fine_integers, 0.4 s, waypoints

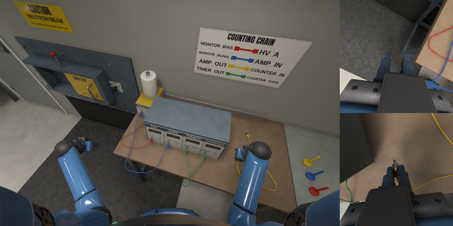R 392 -372 112, 24 -6 -97, -27 -96 -1, 13. L 477 426 105, 50 0 -86, -1 -100 0, 26. Base. Head 0 52. Camera 97 -15 876, 62 1 -79, 0 -100 -1
39244,-37195,11221,30575,-4293,3909,1287,47739,42587,10490,30293,-73,8205,2558,0,0,0,-9,9091

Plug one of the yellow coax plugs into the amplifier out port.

36271,-28471,11755,30109,-6212,3583,0,47763,42569,10474,30290,-74,8206,2558,8,-9,0,-2,9104
